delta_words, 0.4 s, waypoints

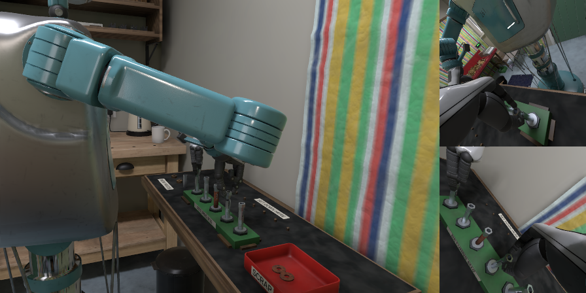R 36 304 847, 0 100 -1, 76 0 64, 10, tips 15 29 124, 16 64 125, 7 45 62. L -62 305 1049, 0 100 1, 18 0 98, 11, tips 15 -28 125, 15 -64 126, 7 -44 64. Base. Camera 422, 1 21 98, 100 -4 0

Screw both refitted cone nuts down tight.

R left 1 ccw 45 open 1t500500500i500501500m500498507 L right 1 away 1 ccw 44 open 2t500501499i500498499m499501508 B500500500
